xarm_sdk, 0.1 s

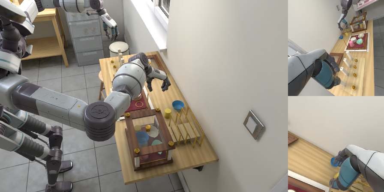R 810 -100 175, 0 1 -100, 100 -8 0, 55, tips 21 20 153, 34 96 155, 9 96 154. L 620 461 236, 0 -1 -100, -71 70 -1, 17, tips 21 -39 154, 34 -76 155, 9 -76 155. Base. Camera 479 -1037 1067, 19 69 -70, 97 -25 1
right.set_servo_cartesian([810.3, -100.3, 175.5, 180.0, -0.4, 85.4])
right.set_gripper_position(396)
right.move_thumb(21.4, 20.1, 153.2)
right.move_index(34.0, 96.0, 154.8)
right.move_middle(9.5, 95.9, 154.4)
left.set_servo_cartesian([619.8, 461.0, 236.5, -179.6, -0.4, -134.8])
left.set_gripper_position(123)
left.move_thumb(21.1, -38.7, 153.6)
left.move_index(33.9, -76.3, 154.5)
left.move_middle(9.4, -76.5, 154.5)
base.move(0.0, 0.0, 0.0)

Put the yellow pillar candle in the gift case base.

right.set_servo_cartesian([835.9, -145.1, 158.5, 180.0, -0.4, 87.4])
right.set_gripper_position(399)
right.move_thumb(21.7, 20.6, 153.2)
right.move_index(34.0, 96.1, 154.8)
right.move_middle(9.5, 96.1, 154.4)
left.set_servo_cartesian([619.8, 461.3, 235.7, -179.7, -0.5, -134.8])
left.set_gripper_position(125)
left.move_thumb(21.1, -38.8, 153.6)
left.move_index(34.0, -75.5, 154.7)
left.move_middle(9.3, -76.6, 154.6)
base.move(-0.1, 0.0, 0.0)
